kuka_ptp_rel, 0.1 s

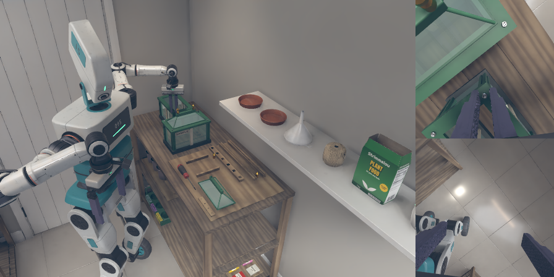R joints 159 73 -130 119 -62 105 -137, 320 -349 342, 0 0 -100, 0 -100 0, 128. L joints 83 132 -86 109 -86 88 -95, 125 615 172, -1 -1 -100, -95 -31 1, 18. Torso joints 395. Base. Camera 888 -999 1159, -26 79 -56, 95 32 0

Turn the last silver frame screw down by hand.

R: PTP_REL {A1 0.18, A2 -0.14, A3 0.14, A4 -0.25, A5 0.25, A6 0.25, A7 -0.05}
L: PTP_REL {A1 -0.77, A2 0.32, A3 0.62, A4 0.24, A5 0.48, A6 -0.38, A7 12.52}
SET_torso({t1 -2.3})
